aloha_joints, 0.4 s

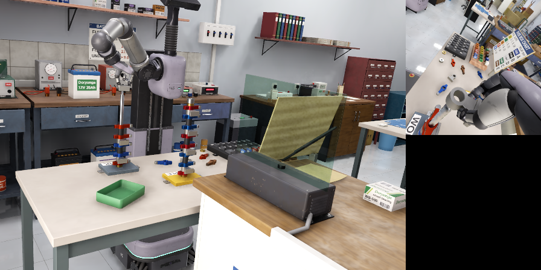R joints 153 36 -27 65 14 -100 -106, 390 -409 364, -25 8 -97, 30 95 0, 9, tips 13 23 104, 13 52 106, 6 38 53, -9 37 46. Torso joints 809. Base. Camera 1751 -1034 586, -77 59 -26, 58 81 10
[2.676, 0.634, -0.472, 1.131, 0.246, -1.745, -1.855, 0.12, 0.013, 0.023, 0.104, 0.013, 0.052, 0.106, 0.006, 0.038, 0.053, -0.009, 0.037, 0.046, 0.809, 0.000, 0.000, 0.000]

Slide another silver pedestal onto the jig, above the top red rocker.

[2.646, 0.657, -0.460, 1.168, 0.228, -1.690, -1.896, 0.00, 0.014, 0.037, 0.100, 0.015, 0.038, 0.101, 0.006, 0.038, 0.052, -0.009, 0.037, 0.046, 0.809, 0.000, 0.000, 0.000]
